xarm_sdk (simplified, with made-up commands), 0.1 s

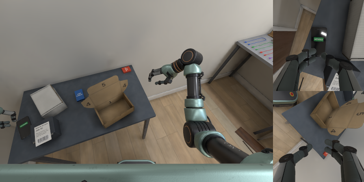R 567 -101 995, 12 59 -80, 16 78 61, 32, tips 0 -25 145, 12 24 146, -12 23 147. L 358 696 893, 0 0 -100, 65 -76 0, 13, tips 0 15 146, 12 -14 147, -12 -14 147. Base. Head 0 55. Camera 126 3 1523, 57 0 -82, 0 -100 0
right.set_servo_cartesian([566.7, -101.2, 994.9, 142.7, -0.1, 168.4])
right.set_gripper_position(216)
right.move_thumb(0.0, -25.2, 145.2)
right.move_index(11.5, 24.4, 146.3)
right.move_middle(-11.5, 23.4, 146.6)
left.set_servo_cartesian([358.4, 696.1, 893.1, 179.9, 0.2, 40.8])
left.set_gripper_position(85)
left.move_thumb(0.0, 15.4, 145.7)
left.move_index(11.5, -14.3, 146.8)
left.move_middle(-11.5, -14.1, 146.8)
base.move(0.0, 0.0, 0.0)
head.move(-0.1, 55.0)

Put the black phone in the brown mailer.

right.set_servo_cartesian([566.2, -101.8, 995.0, 142.6, 0.0, 168.4])
right.move_thumb(0.0, -25.3, 145.2)
right.move_index(11.5, 24.5, 146.3)
right.move_middle(-11.5, 23.7, 146.7)
left.set_servo_cartesian([357.9, 695.7, 890.6, 179.9, 0.2, 40.8])
left.set_gripper_position(94)
left.move_thumb(0.0, 16.9, 145.8)
left.move_index(11.5, -15.1, 147.1)
left.move_middle(-11.5, -15.6, 146.8)
base.move(0.0, -0.1, 0.0)
head.move(0.0, 55.0)
